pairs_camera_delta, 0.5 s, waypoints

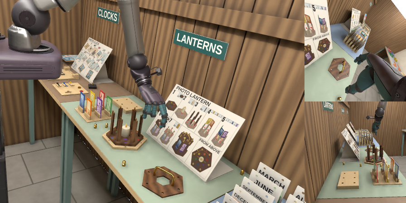R 5 71 974, -12 95 28, 68 28 -68, 85, tips 15 -4 124, 23 95 126, 6 97 126, -10 41 66, -21 39 60. Base. Camera 646, 16 -92 -37

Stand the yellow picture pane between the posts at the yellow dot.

position x=-71 y=-35 z=+83 rotation rx=+3.4 ry=-15.4 rz=-6.2 grip=-46 thumb thumb_x=+0 thumb_y=+26 thumb_z=+0 index index_x=+0 index_y=-23 index_z=+0 middle middle_x=+0 middle_y=-23 middle_z=+0 little little_x=+0 little_y=+0 little_z=+0 | base forward=+0 left=+1 turn_left=+0.0
